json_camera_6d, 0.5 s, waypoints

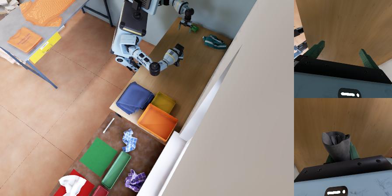R 301 -373 1837, 3 38 92, -98 -15 10, 32. L 411 -741 1980, -8 58 81, 89 41 -20, 110. Base. Camera 1725, -3 -39 -92
{"right": {"position": [0.301, -0.373, 1.837], "rotation": [-0.176, 0.911, -0.372, -0.984, -0.151, 0.096], "gripper": 0.032}, "left": {"position": [0.411, -0.741, 1.980], "rotation": [0.455, -0.700, 0.550, 0.887, 0.415, -0.205], "gripper": 0.110}, "base": [0.000, 0.000, 0.000]}

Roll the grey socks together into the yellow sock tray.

{"right": {"position": [0.300, -0.373, 1.837], "rotation": [-0.176, 0.912, -0.371, -0.984, -0.151, 0.095], "gripper": 0.032}, "left": {"position": [0.410, -0.741, 1.980], "rotation": [0.455, -0.701, 0.549, 0.887, 0.414, -0.206], "gripper": 0.110}, "base": [-0.024, -0.077, -0.260]}
